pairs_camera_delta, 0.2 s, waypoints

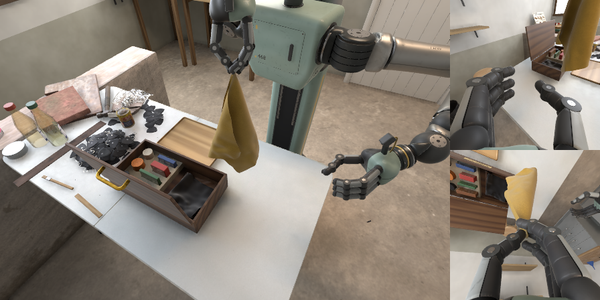R 20 -187 527, 5 89 46, 99 2 -14, 0, tips 0 -7 145, 23 -5 144, 0 10 149, -23 -1 144. L 269 70 589, -94 32 7, -16 -63 76, 35, tips 0 27 145, 23 -26 147, 0 -26 147, -23 -25 147. Base. Camera 729, -4 -67 -74

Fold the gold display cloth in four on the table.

R: position x=+0 y=+0 z=+0 thumb thumb_x=+0 thumb_y=+11 thumb_z=-5 index index_x=+0 index_y=+0 index_z=+0 middle middle_x=+0 middle_y=-12 middle_z=-5 ring ring_x=+0 ring_y=+0 ring_z=+0 | L: position x=-16 y=-4 z=-1 rotation rx=-0.4 ry=+1.8 rz=+2.5 grip=-1 thumb thumb_x=+0 thumb_y=+0 thumb_z=+0 index index_x=+0 index_y=+0 index_z=+0 middle middle_x=+0 middle_y=-1 middle_z=+0 ring ring_x=+0 ring_y=+0 ring_z=+0
